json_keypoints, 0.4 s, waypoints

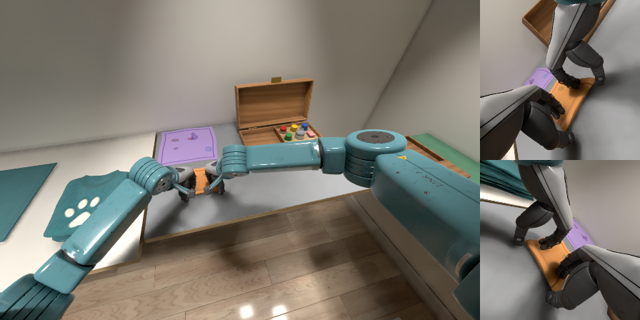R 578 -40 18, -1 -1 -100, 94 35 -1, 37, tips 15 21 125, 21 73 125, 4 73 125. L 579 55 17, -1 1 -100, -93 36 1, 37, tips 15 -21 124, 21 -73 125, 4 -72 125. Base. Head -14 43. Camera 175 -20 522, 70 -18 -69, -25 -97 0
{"right": {"points": [579.3, -39.1, 138.1, 551.7, -50.0, 18.3, 605.2, -29.9, 17.8], "thumb": [15.0, 20.7, 124.6], "index": [21.1, 72.8, 125.5], "middle": [4.1, 72.9, 125.1]}, "left": {"points": [579.7, 53.4, 137.4, 552.2, 64.9, 17.7, 604.9, 44.4, 17.0], "thumb": [14.8, -21.1, 124.4], "index": [21.0, -73.2, 125.3], "middle": [4.3, -72.3, 125.2]}, "base": [0.0, 0.0, 0.000], "head": [-0.249, 0.759]}

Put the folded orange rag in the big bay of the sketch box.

{"right": {"points": [474.9, -40.5, 134.6, 451.3, -49.7, 14.0, 504.0, -29.9, 15.3], "thumb": [14.8, 20.1, 124.6], "index": [21.1, 71.8, 125.5], "middle": [4.1, 73.2, 125.4]}, "left": {"points": [476.1, 56.2, 134.8, 452.6, 65.5, 14.1, 505.0, 45.2, 15.5], "thumb": [14.7, -20.7, 124.5], "index": [21.0, -71.6, 125.3], "middle": [4.3, -72.1, 125.1]}, "base": [0.1, -0.1, 0.000]}
